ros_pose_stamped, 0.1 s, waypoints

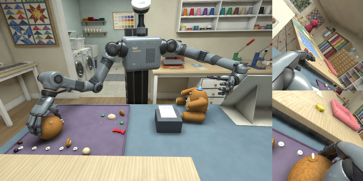R 483 -577 68, 1 0 -100, 85 -53 1, 96, tips 18 -14 121, 29 101 124, 6 103 124, -17 95 121. L 512 276 207, -34 -94 0, -94 34 0, 96, tips 17 31 112, 31 -123 112, 6 -124 114, -20 -124 110. Base. Camera 1067 -293 469, -88 21 -42, 24 97 -2
right_pose: {position: {x: 0.4830, y: -0.5772, z: 0.0679}, orientation: {x: 0.874, y: 0.486, z: 0.005, w: 0.004}}
right_gripper: {position: 0.0960}
right_thumb: {thumb_x: 0.0178, thumb_y: -0.0137, thumb_z: 0.1214}
right_index: {index_x: 0.0285, index_y: 0.1005, index_z: 0.1241}
right_middle: {middle_x: 0.0056, middle_y: 0.1034, middle_z: 0.1243}
right_ring: {ring_x: -0.0169, ring_y: 0.0946, ring_z: 0.1210}
left_pose: {position: {x: 0.5119, y: 0.2764, z: 0.2070}, orientation: {x: 0.407, y: -0.580, z: 0.406, w: 0.577}}
left_gripper: {position: 0.0960}
left_thumb: {thumb_x: 0.0166, thumb_y: 0.0309, thumb_z: 0.1120}
left_index: {index_x: 0.0310, index_y: -0.1232, index_z: 0.1122}
left_middle: {middle_x: 0.0056, middle_y: -0.1243, middle_z: 0.1137}
left_ring: {ring_x: -0.0198, ring_y: -0.1239, ring_z: 0.1101}
base: {forward: 0.0000, left: 0.0000, turn_left: 0.000}

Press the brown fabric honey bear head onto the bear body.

right_pose: {position: {x: 0.4858, y: -0.5404, z: 0.1134}, orientation: {x: 0.840, y: 0.542, z: 0.001, w: 0.003}}
right_gripper: {position: 0.0834}
right_thumb: {thumb_x: 0.0178, thumb_y: 0.0314, thumb_z: 0.1224}
right_index: {index_x: 0.0254, index_y: 0.0615, index_z: 0.1234}
right_middle: {middle_x: 0.0056, middle_y: 0.0794, middle_z: 0.1233}
right_ring: {ring_x: -0.0169, ring_y: 0.0875, ring_z: 0.1219}
left_pose: {position: {x: 0.5124, y: 0.2761, z: 0.2069}, orientation: {x: 0.408, y: -0.580, z: 0.404, w: 0.579}}
left_thumb: {thumb_x: 0.0165, thumb_y: 0.0303, thumb_z: 0.1119}
left_index: {index_x: 0.0311, index_y: -0.1235, index_z: 0.1123}
left_middle: {middle_x: 0.0056, middle_y: -0.1247, middle_z: 0.1129}
left_ring: {ring_x: -0.0201, ring_y: -0.1235, ring_z: 0.1103}
base: {forward: 0.0000, left: 0.0000, turn_left: 0.001}
